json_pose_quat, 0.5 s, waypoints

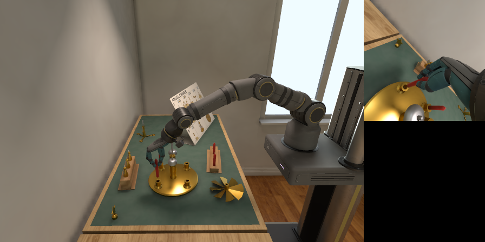R 685 134 930, 0 0 -100, 100 0 0, 4, tips 12 30 104, 20 45 105, 5 48 105. Base. Camera 574 823 1414, 1 -92 -40, -100 -1 -1
{"arm": {"position": [0.685, 0.134, 0.930], "rotation": [0.000, -0.707, -0.707, 0.000], "gripper": 0.004, "thumb": [0.012, 0.030, 0.104], "index": [0.020, 0.045, 0.105], "middle": [0.005, 0.048, 0.105]}, "base": [0.000, 0.000, 0.000]}

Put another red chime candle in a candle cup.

{"arm": {"position": [0.684, 0.135, 0.915], "rotation": [-0.009, -0.707, -0.707, 0.000], "gripper": 0.000, "thumb": [0.012, 0.037, 0.102], "index": [0.020, 0.042, 0.105], "middle": [0.005, 0.042, 0.102]}}
